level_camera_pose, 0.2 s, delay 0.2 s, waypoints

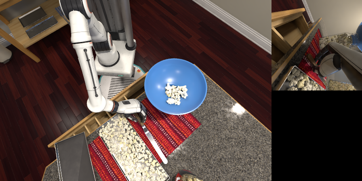R -42 842 138, 31 82 -48, 84 0 54, 13, tips 21 51 176, 30 86 179, 5 84 178, -18 78 173, -39 81 155. Camera 868, -6 93 35, 100 7 0
R489710284531582452584500554013t500500500i500500500m500500500r500500500l500500500

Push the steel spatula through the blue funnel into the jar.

R490707284531582452583500555000t505536485i499476491m501489495r500501500
